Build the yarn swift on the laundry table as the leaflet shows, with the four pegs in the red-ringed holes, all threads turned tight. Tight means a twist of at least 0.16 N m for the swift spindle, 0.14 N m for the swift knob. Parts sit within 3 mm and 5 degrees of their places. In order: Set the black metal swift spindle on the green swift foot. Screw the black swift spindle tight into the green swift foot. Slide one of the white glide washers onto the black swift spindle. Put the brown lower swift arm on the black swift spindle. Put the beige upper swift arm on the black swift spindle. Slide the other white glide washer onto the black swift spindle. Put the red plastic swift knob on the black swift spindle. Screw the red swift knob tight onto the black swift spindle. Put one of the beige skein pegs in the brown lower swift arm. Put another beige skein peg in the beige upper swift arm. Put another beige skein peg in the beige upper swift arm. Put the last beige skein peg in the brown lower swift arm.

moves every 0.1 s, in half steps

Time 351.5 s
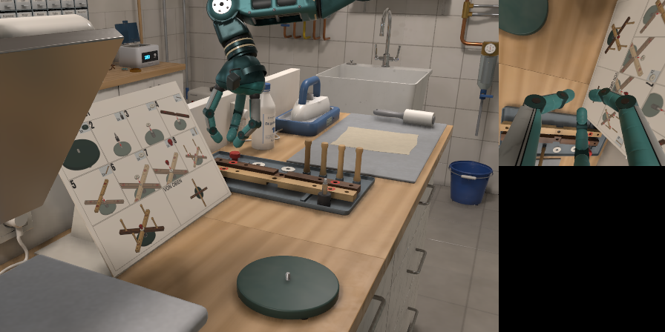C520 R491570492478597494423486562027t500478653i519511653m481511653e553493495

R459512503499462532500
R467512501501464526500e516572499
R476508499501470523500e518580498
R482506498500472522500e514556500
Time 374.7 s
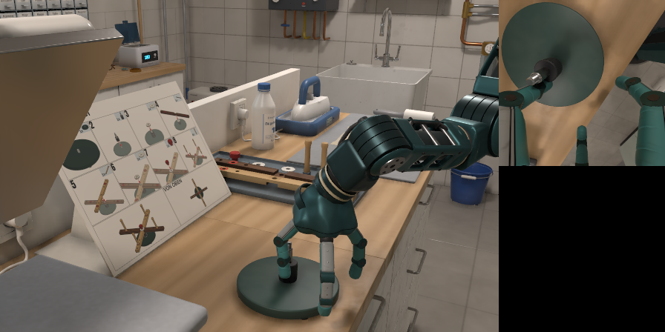C520 R529606420500600500585500447111t500440653i558533653m443533652e596551451

R493500536t500491499
R506500542t500493499
R519500536t500497500
R527500523
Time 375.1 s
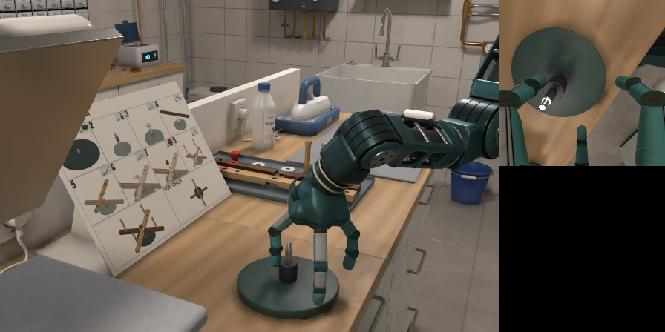C520 R528606428500600500585500447118t500430652i558533653m443533652e598554455

R530500509t500502500
R529500500t500504500
R525500491
R521500481t500505501
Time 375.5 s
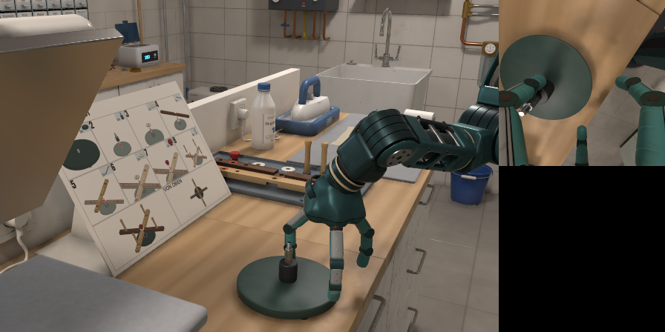C520 R535606428500600500584500446118t500430652i558533653m443533652e603557457

R516500473t500505501
R507500464t500506501
R492500462
R479500461
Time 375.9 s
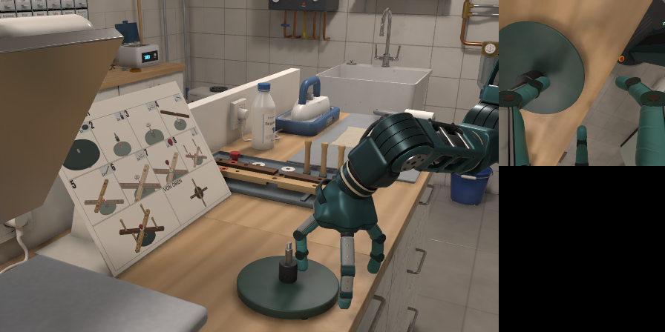C520 R537606423500600500584501446113t500437653i558533653m443533652e603556454

R472500476
R471500488t500497500
R471500503
R473498511t500496500
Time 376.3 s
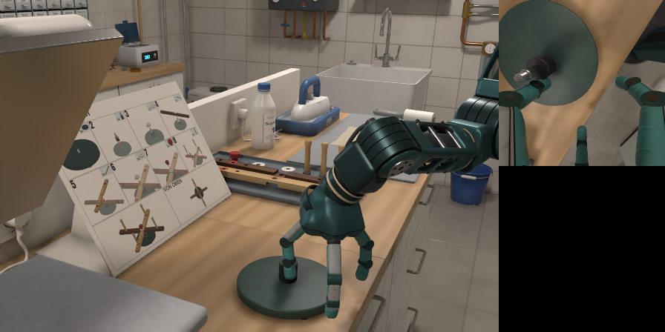C520 R531606419500600500585500447112t500439653i558533653m443533652e598552450

R478500522t500494499
R484500530t500493499
R493502536t500492499
R507500539
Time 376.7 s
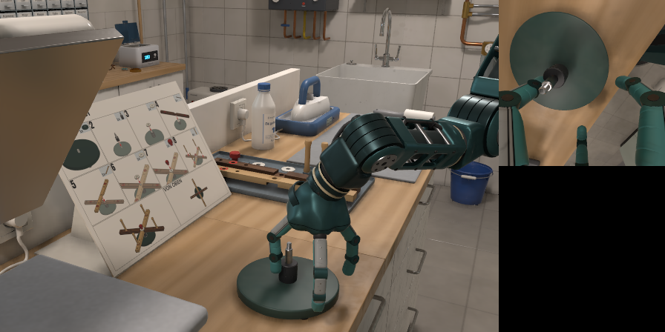C520 R527606422500600500585500448115t500434653i558533653m443533652e596552452

R519500533
R527500523
R529500512t500501500
R527500501t500502500
